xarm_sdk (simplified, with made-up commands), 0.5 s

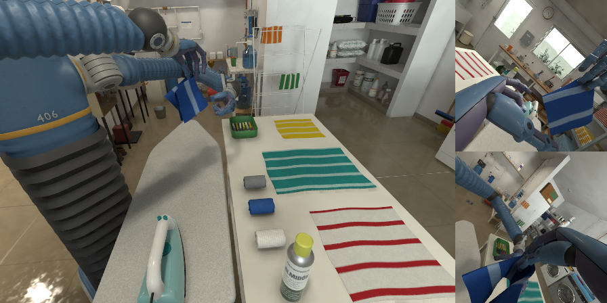R 453 355 1320, -12 39 -91, -27 87 40, 1, tips 18 32 144, 23 49 142, 6 48 141, -10 80 137. L 458 407 1205, -14 -99 -4, -99 14 4, 76, tips 15 21 141, 15 -104 142, 6 -34 81, -9 -31 70. Camera 1014 -113 1514, -55 62 -55, 76 65 -3
right.set_servo_cartesian([452.9, 355.4, 1320.2, 156.2, 0.0, -162.9])
right.set_gripper_position(9)
right.move_thumb(17.6, 32.4, 143.9)
right.move_index(23.0, 49.2, 141.7)
right.move_middle(6.0, 48.0, 140.7)
right.move_ring(-10.3, 80.3, 137.3)
left.set_servo_cartesian([458.0, 406.8, 1204.8, 138.8, -86.9, -56.9])
left.set_gripper_position(553)
left.move_thumb(15.3, 21.4, 140.5)
left.move_index(15.1, -104.5, 142.2)
left.move_middle(6.3, -33.8, 80.7)
left.move_ring(-8.5, -31.0, 70.4)

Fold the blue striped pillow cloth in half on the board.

right.set_servo_cartesian([451.3, 357.8, 1320.6, 156.2, -0.1, -162.9])
right.set_gripper_position(2)
right.move_thumb(18.1, 36.0, 143.5)
right.move_index(22.2, 46.8, 140.2)
right.move_middle(5.9, 46.1, 139.8)
right.move_ring(-10.3, 80.0, 137.3)
left.set_servo_cartesian([457.4, 407.7, 1204.7, 139.0, -87.0, -57.1])
left.move_thumb(15.4, 21.5, 140.5)
left.move_index(15.2, -104.5, 142.2)
left.move_middle(6.3, -33.8, 80.8)
left.move_ring(-8.6, -31.8, 69.7)
